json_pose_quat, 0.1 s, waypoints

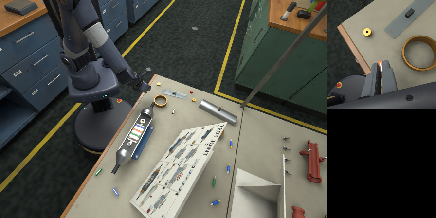R 256 331 77, -24 54 -81, 90 43 3, 7. Base. Camera 848 149 785, -50 26 -83, 35 93 8
{"arm": {"position": [0.256, 0.331, 0.077], "rotation": [0.255, -0.503, -0.807, -0.175], "gripper": 0.007}, "base": [0.000, 0.000, 0.000]}

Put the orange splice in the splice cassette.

{"arm": {"position": [0.293, 0.314, 0.120], "rotation": [0.215, -0.579, -0.754, -0.225], "gripper": 0.004}}
